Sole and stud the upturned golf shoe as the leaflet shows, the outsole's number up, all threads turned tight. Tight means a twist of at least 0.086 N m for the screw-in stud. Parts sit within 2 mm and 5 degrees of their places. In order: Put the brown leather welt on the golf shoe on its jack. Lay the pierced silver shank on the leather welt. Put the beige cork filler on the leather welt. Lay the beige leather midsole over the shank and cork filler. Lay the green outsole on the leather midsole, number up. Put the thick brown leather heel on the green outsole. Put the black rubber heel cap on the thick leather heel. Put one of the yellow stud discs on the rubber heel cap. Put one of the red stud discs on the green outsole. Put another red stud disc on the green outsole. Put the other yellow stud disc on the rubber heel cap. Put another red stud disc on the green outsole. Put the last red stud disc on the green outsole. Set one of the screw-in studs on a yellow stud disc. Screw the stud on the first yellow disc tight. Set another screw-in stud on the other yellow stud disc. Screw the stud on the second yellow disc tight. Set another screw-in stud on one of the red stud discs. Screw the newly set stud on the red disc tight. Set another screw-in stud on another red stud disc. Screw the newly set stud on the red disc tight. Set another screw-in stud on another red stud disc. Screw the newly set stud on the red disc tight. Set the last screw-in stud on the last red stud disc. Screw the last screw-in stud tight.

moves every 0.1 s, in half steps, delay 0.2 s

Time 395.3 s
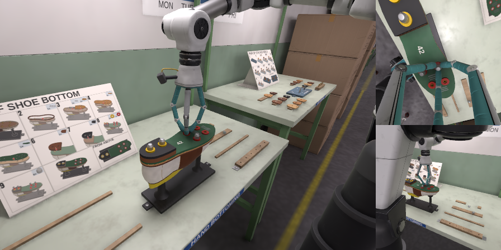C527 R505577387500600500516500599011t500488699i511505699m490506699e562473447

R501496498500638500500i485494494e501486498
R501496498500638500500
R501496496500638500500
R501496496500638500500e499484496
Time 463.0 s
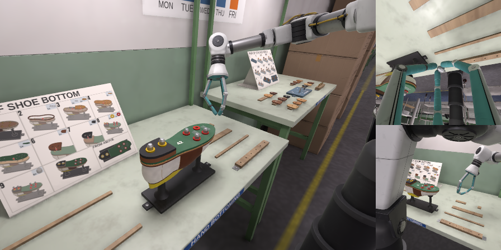C527 R536582438506586450600494501012t500490698i513506698m488504699e619501475

R472470449469438544500
R471470448468440546500
R471470446467444548500e468526488
R469470446466446552500e469528486
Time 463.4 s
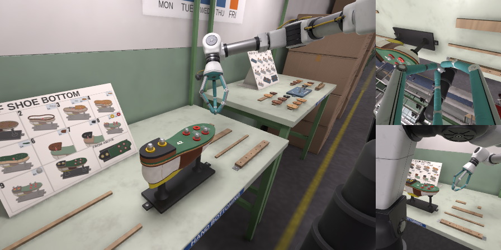C527 R532577430507578438593517533012t500490698i513506698m488504699e615505474

R470472444466448554500e465528484
R469472441465448556500e464536480
R465472438466452558500
R463474433466454558500
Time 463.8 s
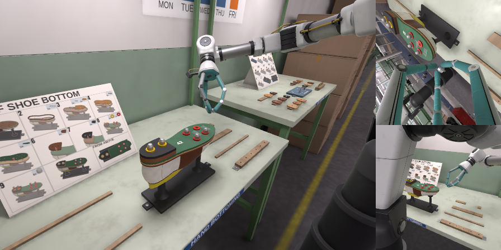C527 R527572420508567426568550553012t500490698i513506698m488504699e610509471

R460476428466458560500
R458482421466460560500
R457500419469466555500
R460520424474474546500
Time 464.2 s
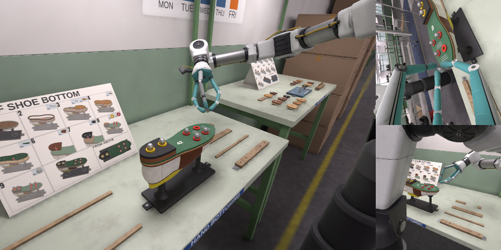C527 R521566409510554416530579554012t500490698i513506698m488504699e603516467

R472538445484486529500
R485546468493494515500
R495534488
hold
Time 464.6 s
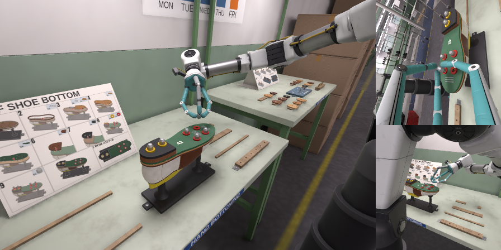C527 R514568396511543410497590543012t500490698i513506698m488504699e595525460

R501504496
hold
hold
hold
